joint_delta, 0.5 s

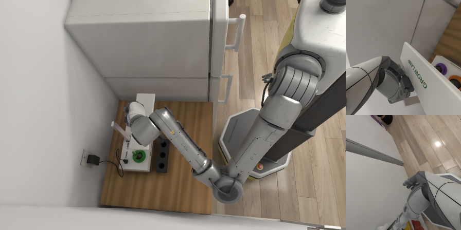R joints -48 31 -40 111 115 28 34, 119 -188 803, 81 51 -29, 8 -58 -81, 104, tips 9 -10 133, 25 112 135, 7 113 135, -11 113 131. L joints 7 49 12 123 66 -72 -61, 591 446 1201, 62 22 -75, -34 94 0, 28, tips 15 -28 134, 25 -72 135, 6 -72 135, -11 -46 60. Torso joints 944. Base. Camera 182 646 2046, 27 -30 -92, -90 -41 -13

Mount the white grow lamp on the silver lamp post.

R500499500498498499502500t500500500i500500500m500500500r500500500 L595540491373558482456485t502468489i498517495m499516494r500500500 T501 B500500500
